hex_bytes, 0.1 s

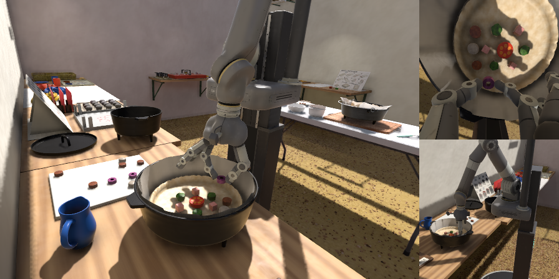R 49 324 587, -3 100 2, -90 -3 43, 24, tips 0 -26 176, 30 117 163, 0 21 178, -30 117 163. Base. Camera 439, 2 35 94, 100 -5 0

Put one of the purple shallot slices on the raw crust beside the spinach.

8007F98A2800800800DD1800800800800800800800800800800800800800800800
